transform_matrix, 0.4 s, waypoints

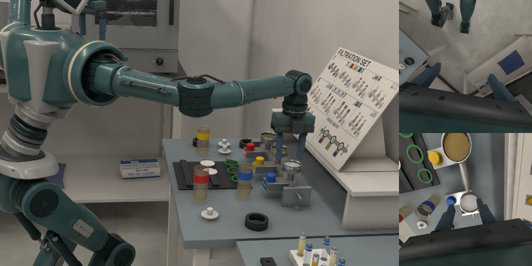R 393 -640 887, 0 0 -100, 79 -61 0, 51. L 308 184 1120, 0 0 -100, 0 100 0, 110. Base. Camera -724 -1324 1391, 69 64 -33, 69 -72 5
right matrix: 0.613 0.790 -0.003 0.393 0.790 -0.613 -0.004 -0.640 -0.005 0.000 -1.000 0.887; gripper: 0.051
left matrix: -1.000 0.000 0.000 0.308 0.000 1.000 0.000 0.184 0.000 0.000 -1.000 1.120; gripper: 0.110
base: 0.000 0.000 0.000

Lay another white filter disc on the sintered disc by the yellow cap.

right matrix: 0.612 0.791 -0.004 0.350 0.791 -0.612 -0.002 -0.491 -0.004 -0.002 -1.000 0.878; gripper: 0.054
left matrix: -1.000 0.000 0.000 0.308 0.000 1.000 0.000 0.185 0.000 0.000 -1.000 1.120
